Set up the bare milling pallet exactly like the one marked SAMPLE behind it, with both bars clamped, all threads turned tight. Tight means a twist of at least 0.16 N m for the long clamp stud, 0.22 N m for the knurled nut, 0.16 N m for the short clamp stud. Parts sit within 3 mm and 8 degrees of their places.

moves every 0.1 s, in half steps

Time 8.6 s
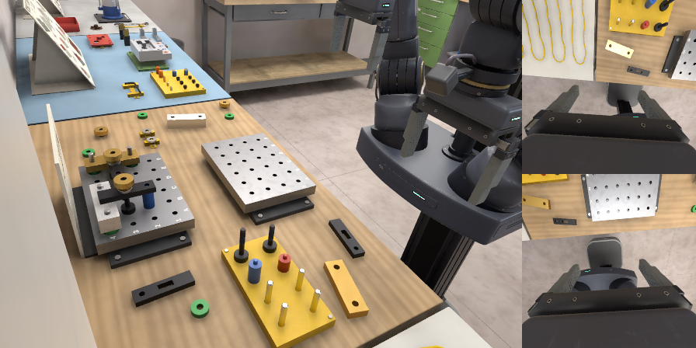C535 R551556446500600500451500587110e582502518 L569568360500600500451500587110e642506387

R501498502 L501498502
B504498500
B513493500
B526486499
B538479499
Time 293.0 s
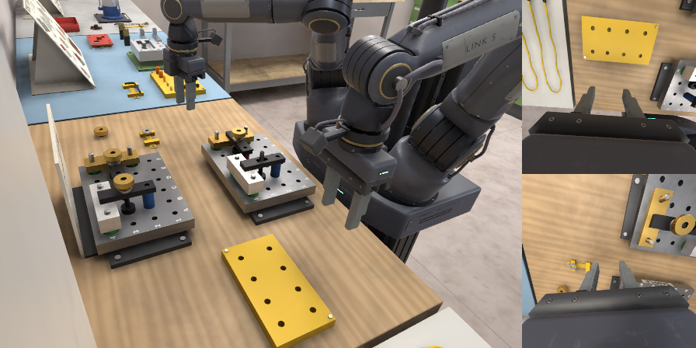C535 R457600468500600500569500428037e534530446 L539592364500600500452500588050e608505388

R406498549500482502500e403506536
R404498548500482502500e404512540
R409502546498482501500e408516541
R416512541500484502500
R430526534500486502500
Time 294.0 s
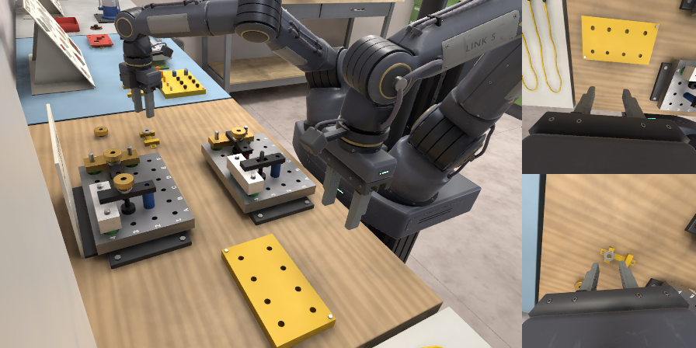C535 R428617482500600500581500442037e501540458 L539592364500600500452500588050e608505389

R501548502e490528489
R502528500
R502510500
hold
hold
hold
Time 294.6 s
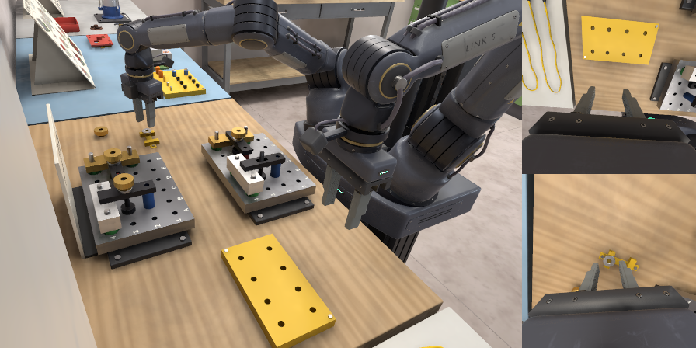C535 R428623482500600500581500442037e500544457 L539592364500600500452500588050e608505389

R502512500
R502526500
R502532500
R501526502
R501514502
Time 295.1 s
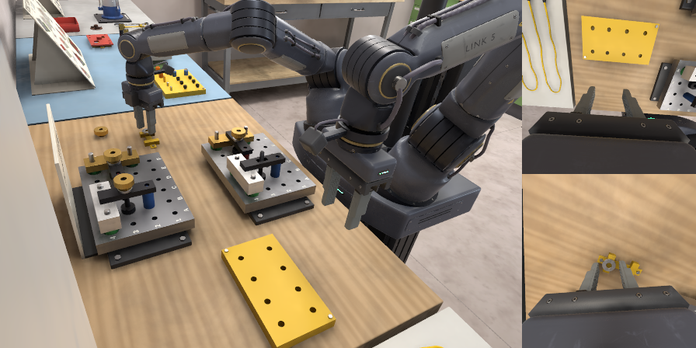C535 R428628482500600500581500442037e499546456 L539592364500600500452500588050e608505389

R501504502
hold
R502498500500500502463
hold
hold
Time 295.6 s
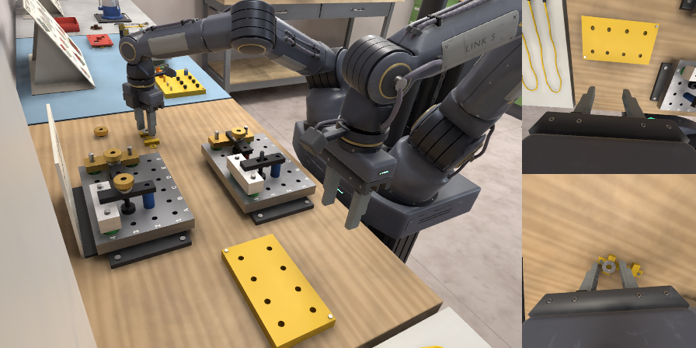C535 R429629482500600500581501442037e499546456 L539592364500600500452500588050e608505389

hold
hold
hold
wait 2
R502478500
R504454499500498500500
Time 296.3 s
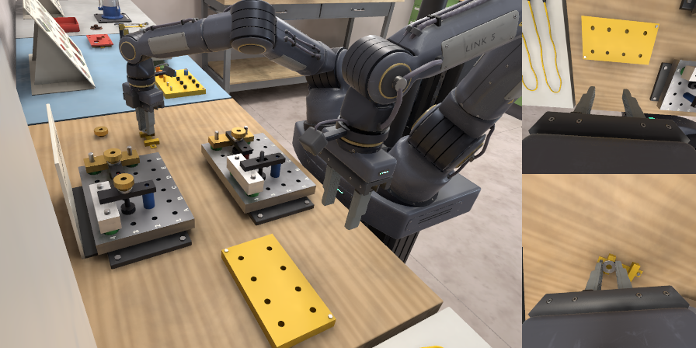C535 R429628482500600500581500442023e499546456 L539592364500600500452500588050e608505389

R517434490500488500500
R534430478500478498500e541462492
R559444459500462498500e563458478
R579464445500448500500e581456472
R589476441500442500500e588456476
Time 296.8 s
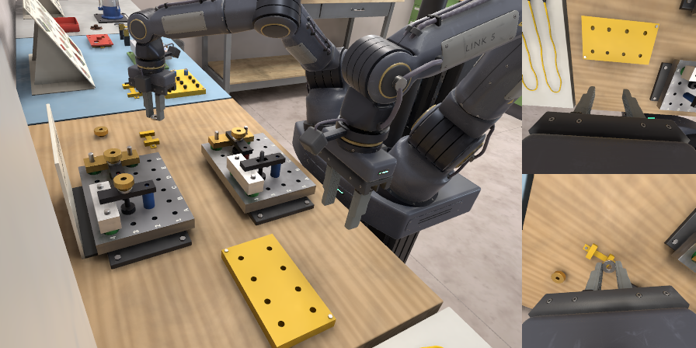C535 R440614474499600500594501465023e513535453 L539592364500600500452500588050e608505389

R589478439500440498500e589458483
R592478436500440498500e589460489
R591480438500440498500e590462495
R591480438500440500500e590466503
R589478438498440500500e586468509
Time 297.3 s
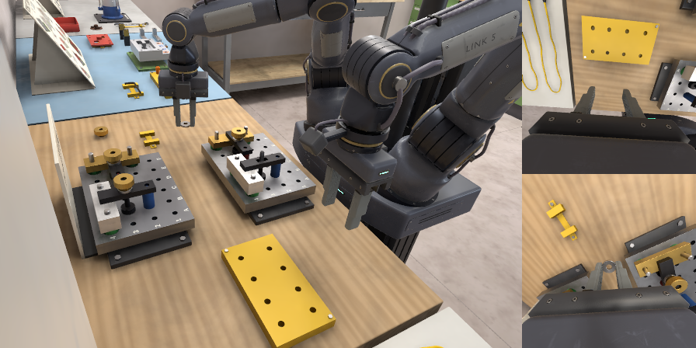C535 R463608457499600500598501518023e537524451 L539592364500600500452500588050e608505388

R591478438500440498500
R591478438500440498500
R589480438500442500500
R587480439500442500500
R589478439500440498500e566484526
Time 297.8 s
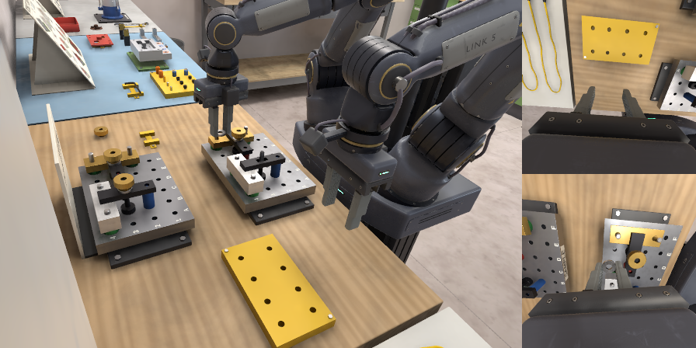C535 R486603440499600500574500567023e558517456 L539592364500600500452500588050e608505388

R589478441500442498500e560488525
R584480442499444498500e551490527
R577484447498448500500
R557496460498462500500
R537508476500476500500
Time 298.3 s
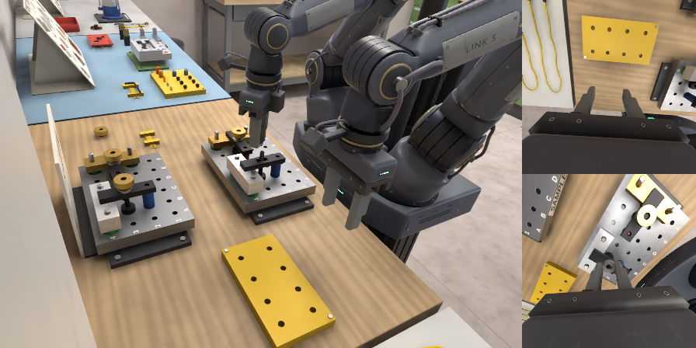C535 R506599426500600500536500593023e571515462 L539592364500600500452500588050e608505388

R515512491
R504506499
hold
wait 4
R501500504
hold
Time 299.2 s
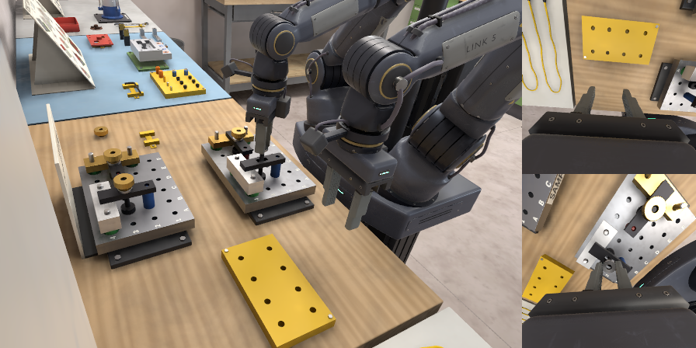C535 R508601424500600500532500595023e572515462 L539592364500600500452500588050e608505388

hold
R499498504
hold
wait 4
R503504503
R505508503
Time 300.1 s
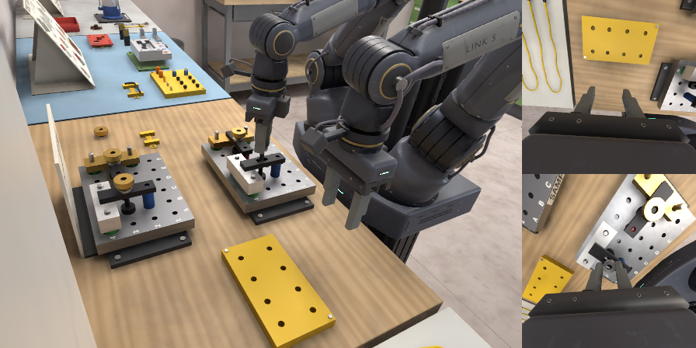C535 R508601425500600500532500595023e572515462 L539592364500600500452500588050e608505388

R503510503
R501510502
R501512502
R501514502
R501520504
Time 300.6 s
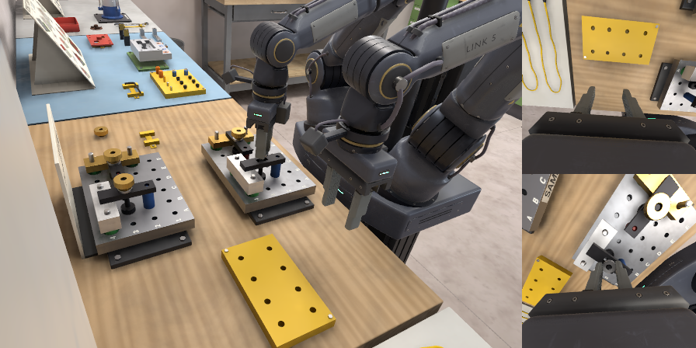C535 R509605425500600500532500595023e572516461 L539592364500600500452500588050e608505388

R499522504
R501514502
R501504502
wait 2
R499500504500500500510
hold
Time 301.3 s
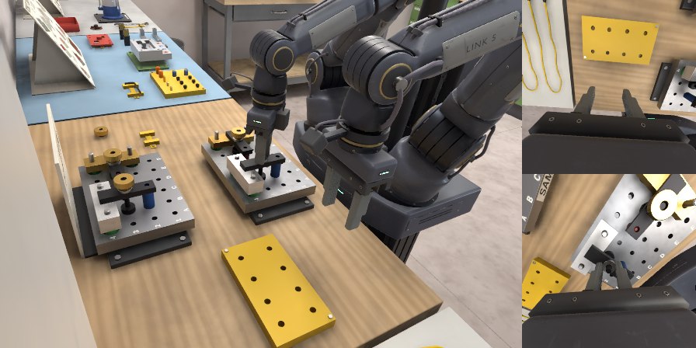C535 R509608425500600500532500595023e571517460 L539592364500600500452500588050e608505388

R501498502
hold
R497490503500498500516
R488474507
R467472519500496500500e480490505
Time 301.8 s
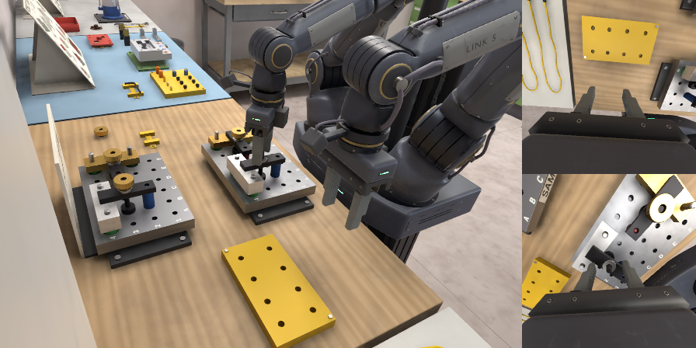C535 R508607425500600500531500595049e570516460 L539592364500600500452500588050e608505388

R439488532500492500500e457492498
R415504543500488500500e436494493
R406508549500488502500e425496494
R406508549500488502500e423498495
R406508549500486502500e420502497
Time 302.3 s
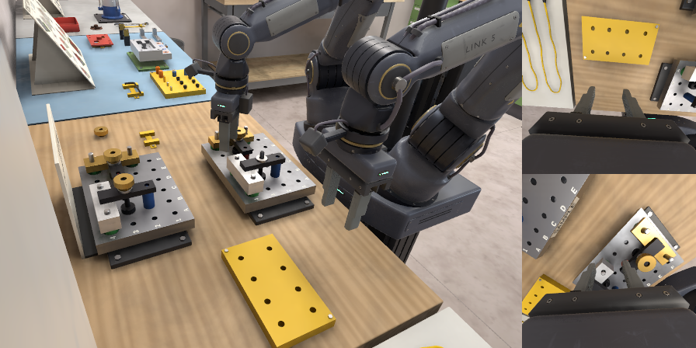C535 R487606435500600500522500598049e554514459 L539592364500600500452500588050e608505388

R401508550500486502500e416506498
R403508550500486502500e417508502
R403506550500488502500e419512505
R404506548500488502500
R404508546500488502500
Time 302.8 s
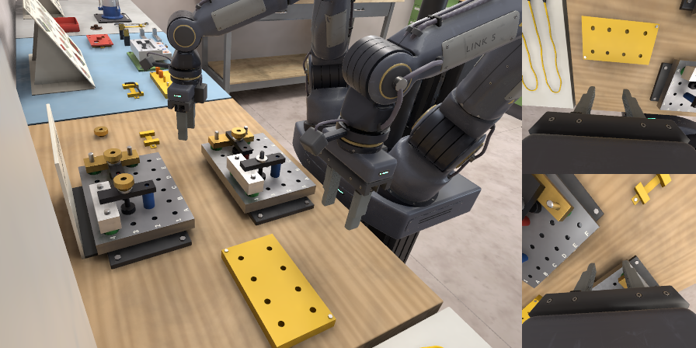C535 R461608448499600500510500599049e532517460 L539592364500600500452500588050e608505388

R401508550501486504500
R404508548501486504500
R406508547500486502500
R404508548500488502500e417540519
R403508550500488502500e419546521
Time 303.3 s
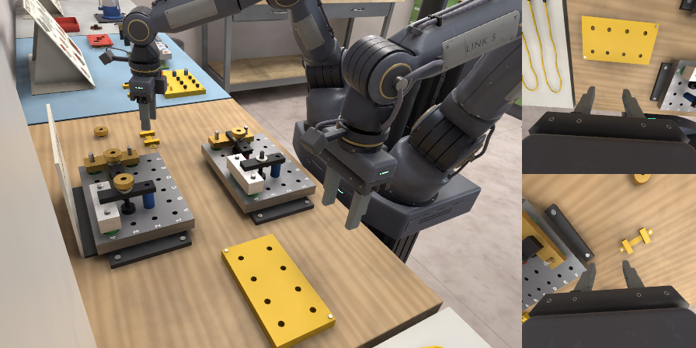C535 R435610460497600500498500600049e511525465 L539592364500600500452500588050e608505389

R404508548500486502500e419550528
R404508548500486502500e419554536
R404508548499488504500e418560540
R404508548499488504500e419570546
R411514544498488501500e424580551
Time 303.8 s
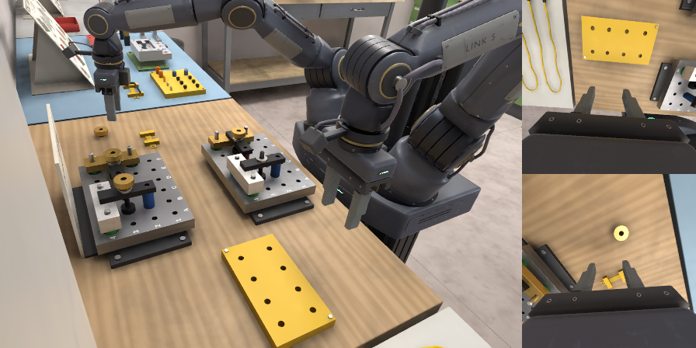C535 R410613472496600500486500599049e489540475 L539592364500600500452500588050e608505389

R425522537500490502500
R446532526500492502500
R476540513
R495534503
R502516499
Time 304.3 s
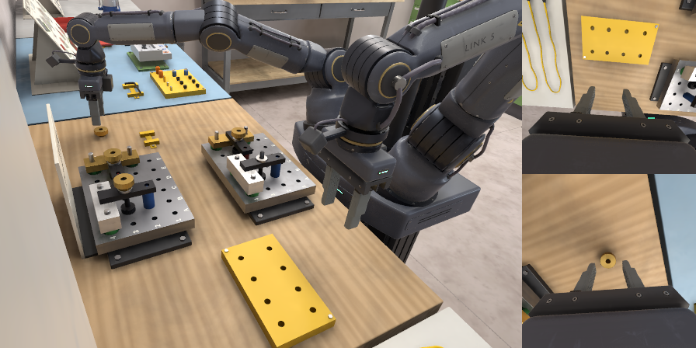C535 R398621478496600499480500598049e479554482 L539592365500600500452500588050e608505389

R502504500
hold
hold
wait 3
R504496501
hold
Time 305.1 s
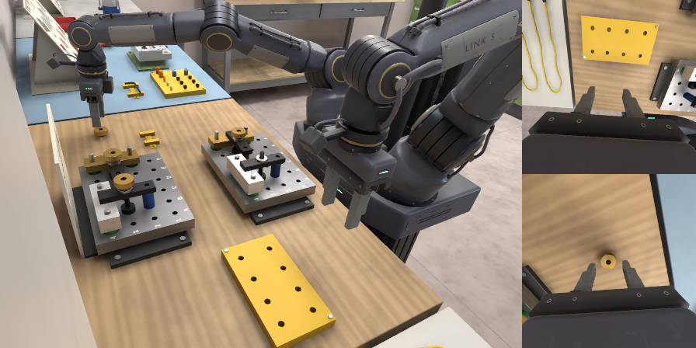C535 R398622478495600499480500598049e479554482 L539592365500600500452500588050e608505389

hold
hold
R502512499
R504526499
R504536499
R504534501
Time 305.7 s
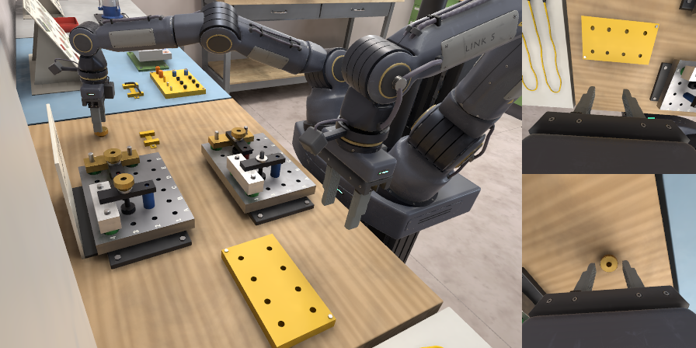C535 R398626478495600499480500598049e479555481 L539592364500600500452500588050e608505389

R502530500
R502524500
R502514500
hold
hold
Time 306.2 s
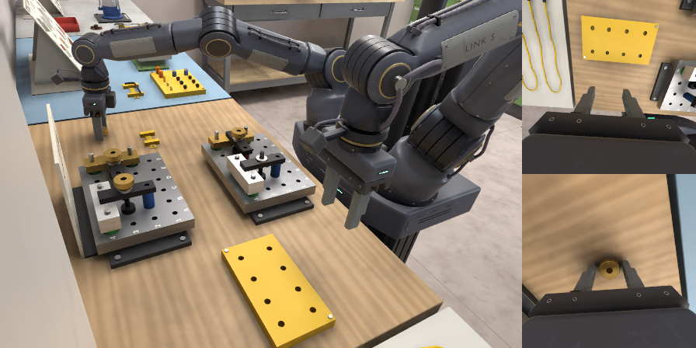C535 R398632478495600499480500598049e478557481 L539592365500600500452500588050e608505389

R502498500500500500460
R502498500500500500460
R504498501500500500460
hold
R502498500500500502463
hold
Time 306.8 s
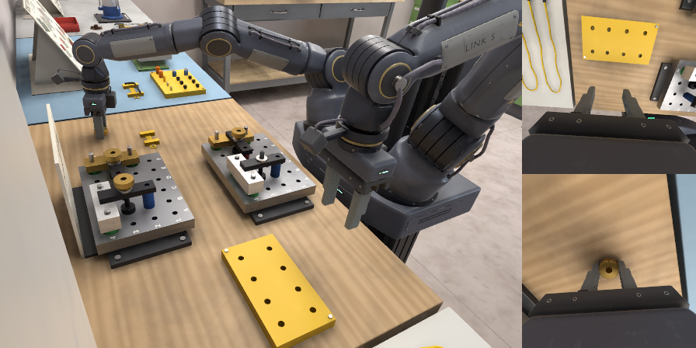C535 R399632478495600499480500598034e478557481 L539592364500600500452500588050e608505389

R501498502500500500500
hold
hold
R502498500
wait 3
R504476501
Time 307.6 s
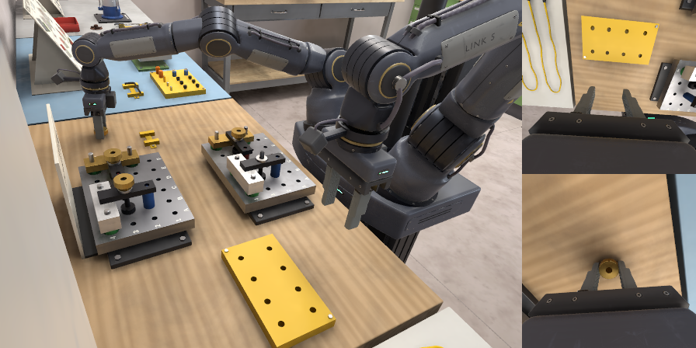C535 R398632478495600499480500598033e478557481 L539592364500600500452500588050e608505389

R509456498
R535446484500498500500
R563452470500496500500
R586460459500494500500e570418449
R595470455500492500500
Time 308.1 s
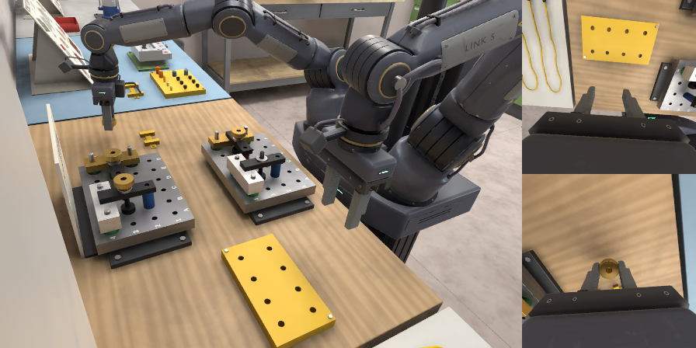C535 R409621472495600499478500598033e488542474 L539592365500600500452500588050e608505389

R597474456500492500500
R599474456500494498500
R597476456500494498500
R596476454500492500500
R595476455500492500500e577456480
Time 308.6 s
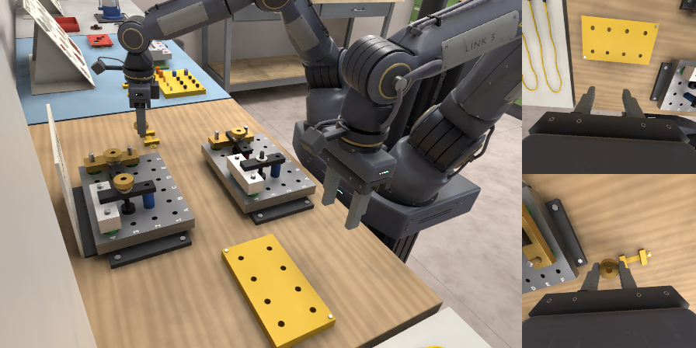C535 R434615460495600498471500596033e509524467 L539592364500600500452500588050e608505389

R597474456500494498500
R597476456500494498500
R595476457500494500500
R597476456500492500500
R597474456500492498500e579476499
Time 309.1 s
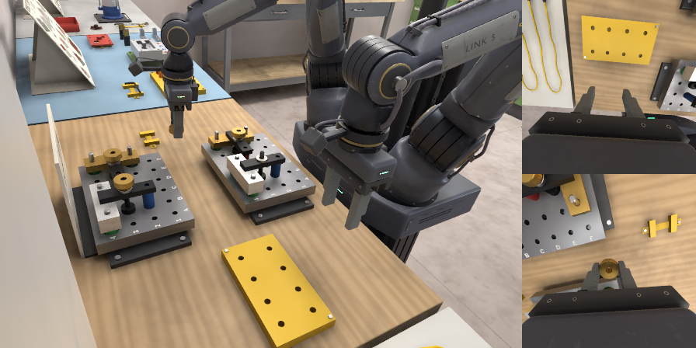C535 R459609448495600498466500594033e530514466 L539592364500600500452500588050e608505388

R598476454500492498500
R595476455500494500500
R597476456500494500500
R597476456500494500500
R595476455500492498500
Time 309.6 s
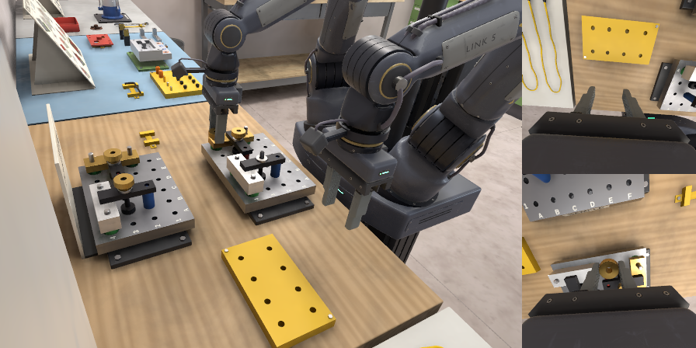C535 R485603436495600498460500592033e550509468 L539592364500600500452500588050e608505388

R595476455500492498500e567494510
R590478460500494500500e564498509
R585480463500494500500e557500512
R562494474e536502505
R537508484e519504497
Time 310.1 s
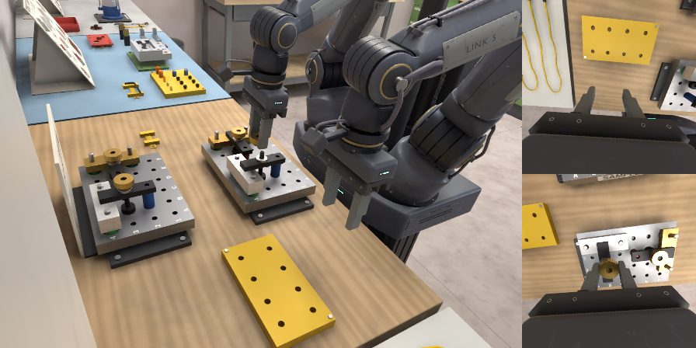C535 R507599425495600498455499589033e566508471 L539592364500600500452500588050e608505388

R516512494498498500500e505504495
hold
hold
hold
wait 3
R499500504
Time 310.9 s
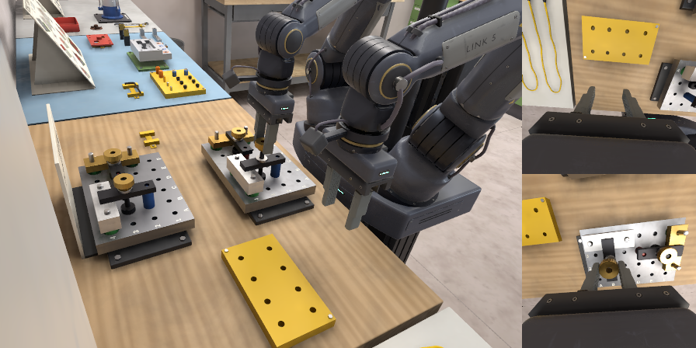C535 R509600424495600498454500589033e567509470 L539592364500600500452500588050e608505388

R499500506
hold
hold
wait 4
R501504502500500498500
R501508502
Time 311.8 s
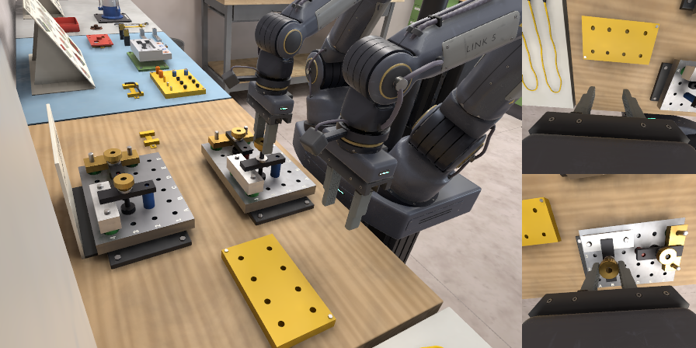C535 R508601424496600498454500589033e566509470 L539592364500600500452500588050e608505388

R501510504
R501510504
R501512502
R500516502
R500510502
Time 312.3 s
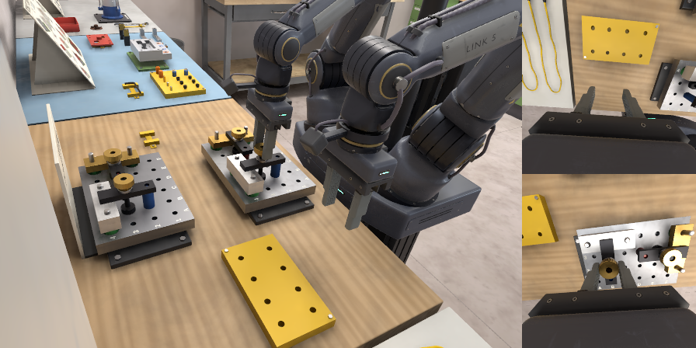C535 R508605425496600498454500589033e565510469 L539592364500600500452500588050e608505388

R500502502
hold
hold
R500500502500500500510
R500500502500500500509
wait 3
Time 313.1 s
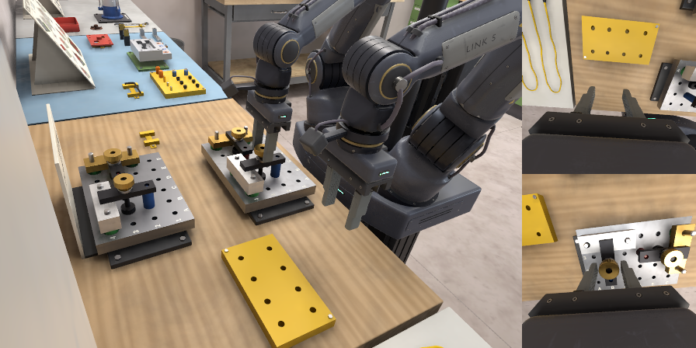C535 R508605425496600498454500589043e565510468 L539592364500600500452500588050e608505388

hold
R501500502500500498500
R501500502503500495500
R501500502503500495500
R501500504501500496500
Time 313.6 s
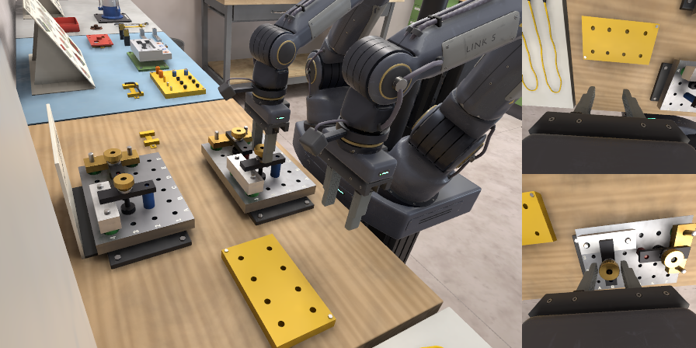C535 R508605424499600500454500589042e564510467 L539592364500600500452500588050e608505388

hold
hold
hold
R501500502500460500500
R501500502500418500500e470486521
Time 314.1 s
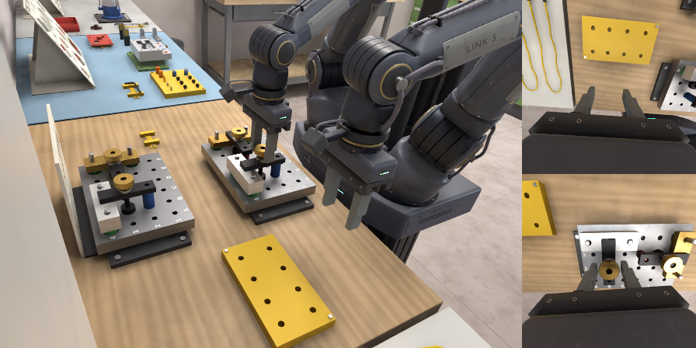C535 R509606425500600500439500579042e562509468 L539592364500600500452500588050e608505388

R500498502500398500500
R500498502500394500500
R500498502500396500500e461486525
R501498502500396500500
R501498502500398500500
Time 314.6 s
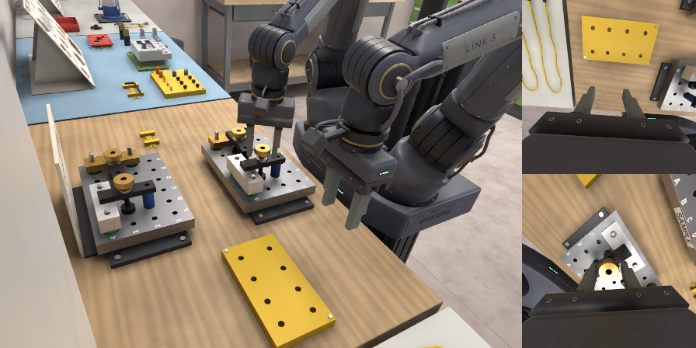C535 R508605425500600500400500505042e552505475 L539592364500600500452500588050e608505388

R501498502500400500500e464492522
R501498502500398500500
R501498502500396500500
R499498504498396500500e467496519
R500498502498398500500
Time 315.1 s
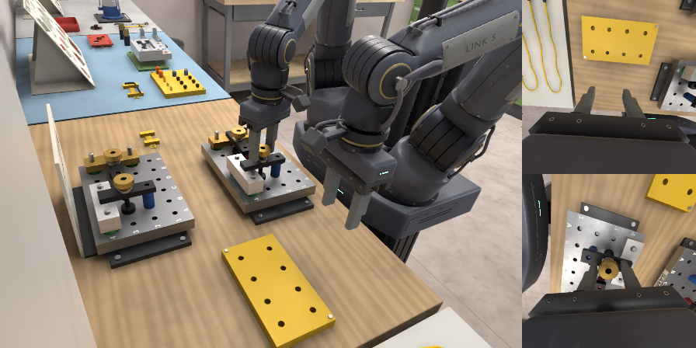C535 R508605425500600500436500423042e542504481 L539592364500600500452500588050e608505388

R501498502500398500500
R501500502500404500500
R501498502500438500500
hold
R501498502500496500500
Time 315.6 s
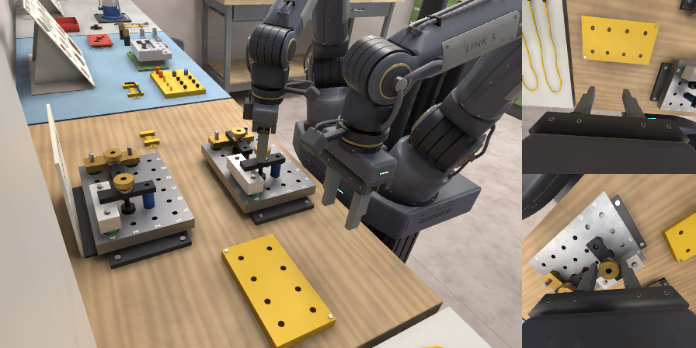C535 R508605425500600500495500400042e536504484 L539592364500600500452500588050e608505388

R501500502500500500460
R501500502500500500460
R501500502500502500460
hold
R500498502498500500468
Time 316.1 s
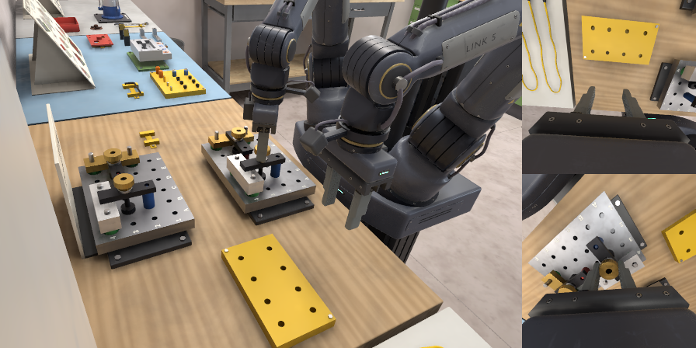C535 R508605425500600500495500400032e536504484 L539592364500600500452500588050e608505388

hold
R501498502500508500500
R501498502500546500500e519500490
R501498502500586502500
R501500502500608502500
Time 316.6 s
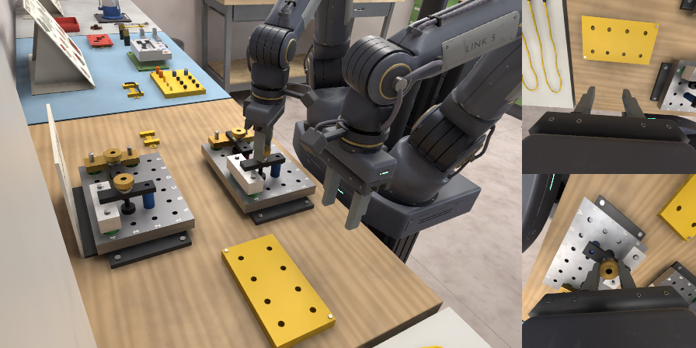C535 R508605425500600500456500410032e539504483 L539592364500600500452500588050e608505388

R500500502500614500500e538502478
R500500502500614500500
R500498502500612502500
R500500502500612502500e541506475
R500500502500610500500
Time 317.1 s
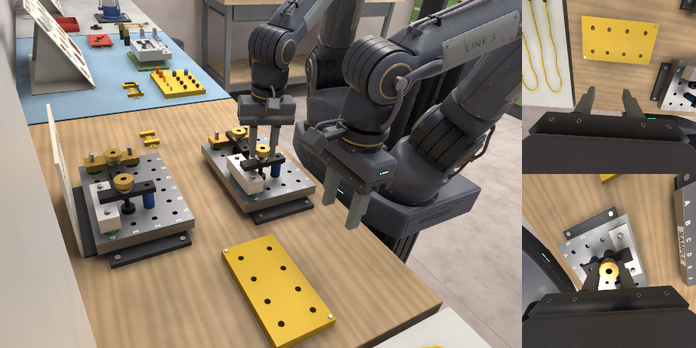C535 R508605425500600500402500481032e549505477 L539592364500600500452500588050e608505388

R500500502500614500500e547512468
R500500502500612502500
R500498502500612500500
R500498502500612500500
R500500502502616500500e548526462
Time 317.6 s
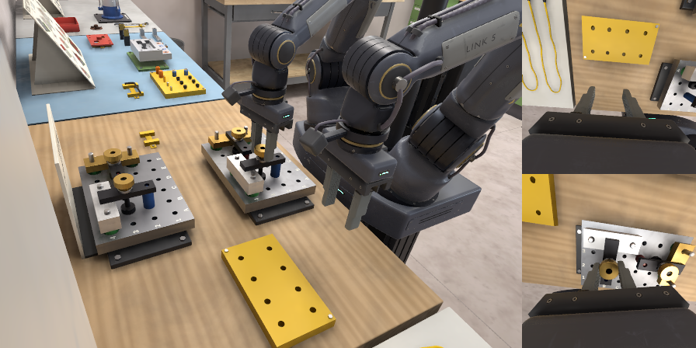C535 R509605425500600500441500581032e560508470 L539592364500600500452500588050e608505388

R500498502500612500500
R500498502500612500500
R500498502500612500500e543534461
R500498502500614500500
R500498502502612500500
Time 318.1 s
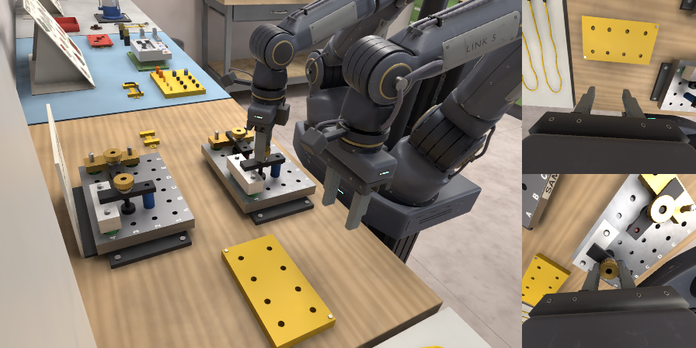C535 R509605425500600500528500596032e571516460 L539592364500600500452500588050e608505388

R500498502500614500500
R500498502500612500500e534544463
R500498502500614500500
R500498502500614500500
R500498502500614500500e523546466
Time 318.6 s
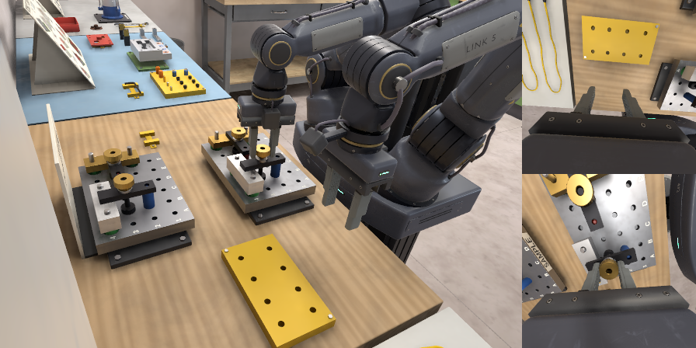C535 R508606425500600500599500516032e579527451 L539592364500600500452500588050e608505388

R500498502500612500500
R500498502500614500500
R501498502500606500500e512542474
R501498502500568500500
hold
